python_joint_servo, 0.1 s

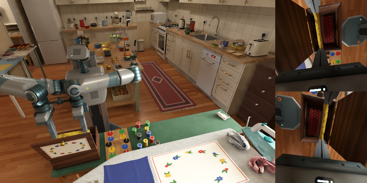R joints 133 33 -115 102 -60 82 -29, 576 -172 1012, 9 0 -100, 100 -2 9, 2. L joints 119 13 -95 89 114 -92 -15, 580 -13 1013, 7 0 -100, -100 1 -7, 2. Torso joints 523. Base. Camera 1233 131 1633, -82 21 -54, 27 96 -3
right.servo_j([2.324, 0.574, -2.008, 1.778, -1.042, 1.434, -0.508])
right.gripper.move(0.002)
left.servo_j([2.077, 0.229, -1.652, 1.552, 1.987, -1.599, -0.264])
left.gripper.move(0.002)
torso.move(0.523)
base.move(0.000, 0.000, 0.000)

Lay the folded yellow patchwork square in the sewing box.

right.servo_j([2.301, 0.599, -2.033, 1.851, -1.155, 1.340, -0.447])
right.gripper.move(0.003)
left.servo_j([2.052, 0.234, -1.679, 1.619, 1.879, -1.522, -0.224])
left.gripper.move(0.000)
